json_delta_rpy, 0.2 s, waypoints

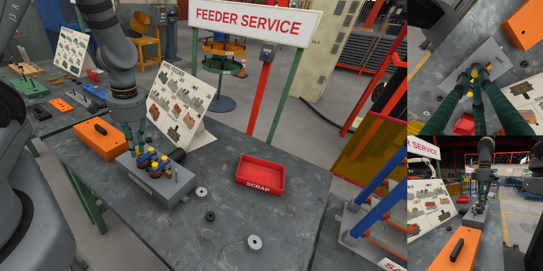R 387 185 954, 0 0 -100, -12 99 0, 19. Base. Camera 178 -286 1385, 60 53 -60, 70 -71 7

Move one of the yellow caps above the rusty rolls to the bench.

{"arm": {"position": {"x": -36.6, "y": 17.3, "z": -20.0}, "rotation": {"roll": -0.1, "pitch": 0.0, "yaw": 0.0}, "grip": 0.07}, "base": {"forward": 0.1, "left": 0.0, "turn_left": 0.0}}
